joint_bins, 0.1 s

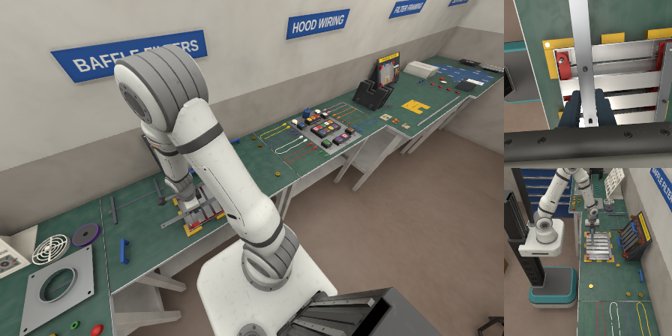R joints -20 27 136 -1 15 112, 409 127 87, 5 1 -100, 100 -1 5, 19. Torso joints 543. Base. Camera -13 107 769, 53 -36 -77, -56 -83 0

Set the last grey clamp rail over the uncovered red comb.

129 127 130 128 127 127 1 128 128 128 128
